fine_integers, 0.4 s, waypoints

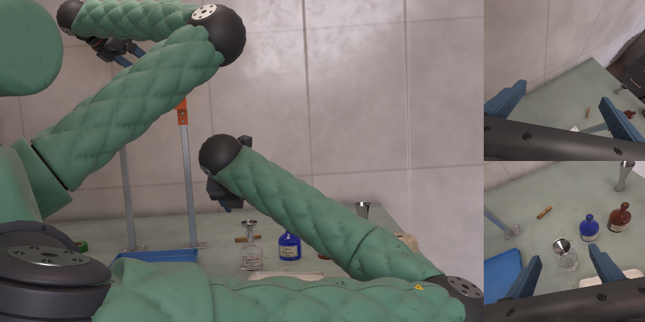R 631 290 157, 54 54 -65, 71 -71 0, 71. L 585 714 481, 80 13 -58, 16 -99 1, 110. Camera -18 -803 465, 50 85 -16, 85 -52 -7
63056,29010,15695,-23998,-9919,-11066,7100,58520,71367,48069,-27294,-2289,-13994,11000

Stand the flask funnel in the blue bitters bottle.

63313,29423,15171,-24003,-9924,-11063,7100,58502,71370,48070,-27279,-2285,-14004,11000
